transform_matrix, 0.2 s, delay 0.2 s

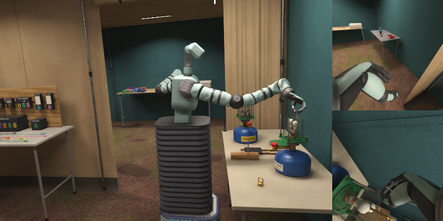R 666 -361 326, -26 -70 -66, 94 -33 -3, 2, tips 13 32 104, 18 47 104, 3 46 102. L -2 622 387, 64 -19 -74, -8 -98 19, 30, tips 13 -18 104, 18 -61 105, 3 -60 105. Base. Camera 244 -1858 638, -20 96 -18, 98 19 -7
right matrix: 0.199 0.944 -0.263 0.666 0.633 -0.329 -0.701 -0.361 -0.748 -0.027 -0.663 0.326; gripper: 0.002; thumb: 0.013 0.032 0.104; index: 0.018 0.047 0.104; middle: 0.003 0.046 0.102
left matrix: 0.761 -0.075 0.645 -0.002 0.068 -0.979 -0.194 0.622 0.646 0.191 -0.739 0.387; gripper: 0.030; thumb: 0.013 -0.018 0.104; index: 0.018 -0.061 0.105; middle: 0.003 -0.060 0.105
base: 0.000 0.000 0.000

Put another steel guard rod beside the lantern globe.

right matrix: 0.192 0.944 -0.268 0.667 0.635 -0.328 -0.699 -0.361 -0.748 -0.036 -0.663 0.317; gripper: 0.000; thumb: 0.013 0.035 0.103; index: 0.018 0.046 0.103; middle: 0.004 0.046 0.102
left matrix: 0.760 -0.075 0.646 -0.002 0.067 -0.979 -0.193 0.622 0.647 0.190 -0.739 0.387; index: 0.018 -0.060 0.105; middle: 0.003 -0.061 0.105
